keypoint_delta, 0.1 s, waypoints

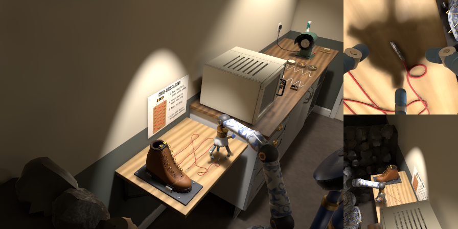R 343 1196 1412, 1 100 -1, -4 -1 -100, 78, tips 0 -53 147, 38 22 145, -38 22 145. Base. Camera 2038, 3 54 84, 100 -5 0

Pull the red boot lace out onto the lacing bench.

R500501499499499484501500520t500508500i490494488m511494488 B500500500
